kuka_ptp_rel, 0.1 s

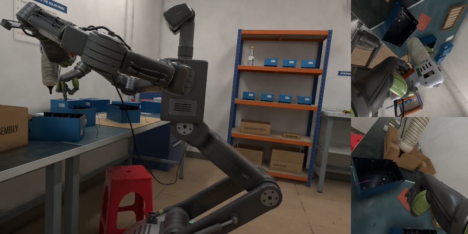R joints 78 29 -61 96 72 -71 12, 535 -21 870, 7 10 -99, 64 76 12, 0, tips 21 44 80, 18 48 124, 6 43 75, -10 40 66, -22 39 60. L joints 103 59 -82 88 152 -75 124, 470 146 1062, -1 -98 21, 6 20 98, 50, tips 15 -14 125, 21 -79 126, 4 -78 125, -13 -77 122, -27 -72 109. Torso joints 228. Base. Camera 18 1128 965, 2 -99 -12, -100 -3 7

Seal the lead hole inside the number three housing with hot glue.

L: GRIP(34.3)
SET_base({forward -1.4, left -0.4, turn_left 0.56})
